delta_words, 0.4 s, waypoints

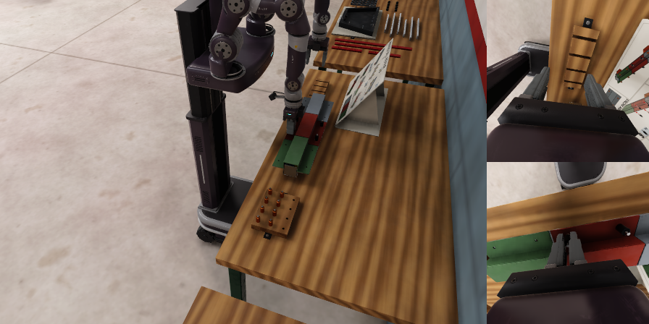R 173 883 1140, 1 100 0, 36 0 93, 12. L 335 822 1597, 0 100 0, 93 1 -36, 68. Base. Camera 1855, -2 68 73, 100 2 0

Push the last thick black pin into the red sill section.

R left 1 down 8 away 1 tipaway 0 open 11
